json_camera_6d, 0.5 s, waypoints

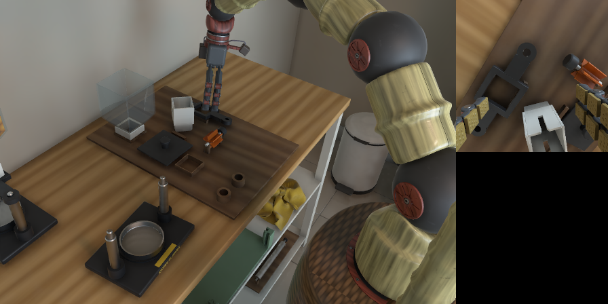R -56 -159 1335, -15 84 53, 6 54 -84, 119. Camera 1674, 6 -76 -65
{"arm": {"position": [-0.056, -0.159, 1.335], "rotation": [0.987, 0.090, 0.134, 0.064, 0.540, -0.839], "gripper": 0.119}}

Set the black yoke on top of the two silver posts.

{"arm": {"position": [-0.070, -0.187, 1.394], "rotation": [0.964, 0.019, 0.266, 0.213, 0.545, -0.811], "gripper": 0.119}}
